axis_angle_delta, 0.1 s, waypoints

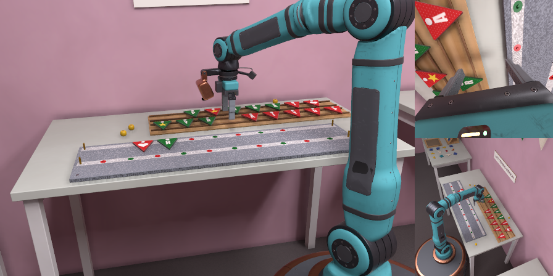R 618 122 68, 0 0 -100, -98 22 0, 93. Camera -554 694 499, 86 -36 -38, -39 -92 -3

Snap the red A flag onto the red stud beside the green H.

position: 2.2 -6.6 0.0; rotation: -0.97 -0.23 0.02 0.4
